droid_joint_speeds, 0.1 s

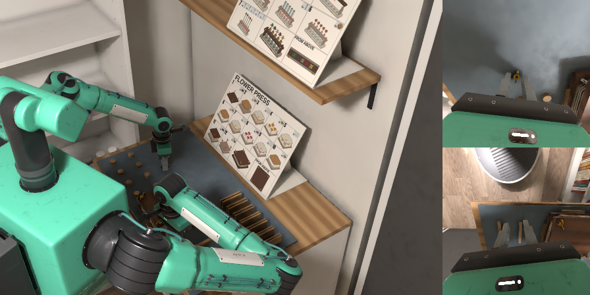R joints 52 29 -78 124 58 -101 98, 387 -58 127, 0 1 -100, 17 99 1, 30. L joints 84 27 -122 63 102 -56 -7, 703 259 30, 0 -1 -100, -65 -76 1, 24. Torso joints 771. Base. Camera -385 -789 1366, 62 45 -64, 59 -81 0

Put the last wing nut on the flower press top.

[0.00, 0.00, 0.00, 0.00, 0.00, 0.00, 0.00, 0.72, -0.01, -0.01, 0.01, -0.02, 0.01, -0.01, -0.01, 1.00, 0.000, 0.000, 0.000, 0.00]
